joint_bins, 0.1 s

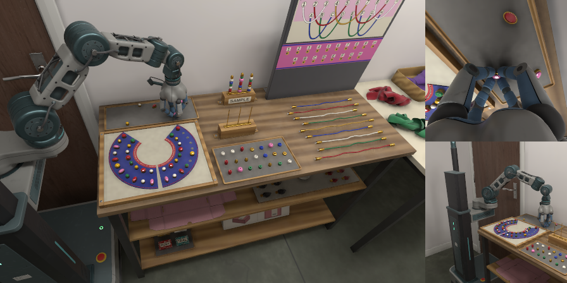R joints 89 -21 42 80 0 58 8, 232 -599 23, 0 -1 -100, 24 -97 1, 14, tips 0 -16 158, 17 0 158, 0 17 158, -16 0 158. Torso joints 541. Base. Camera -612 -480 787, 63 -23 -74, -26 -96 7

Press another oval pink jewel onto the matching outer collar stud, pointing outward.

128 129 126 127 128 131 128 20 128 130 127 125 128 127 128 127 127 126 128 127 128 128 128 128
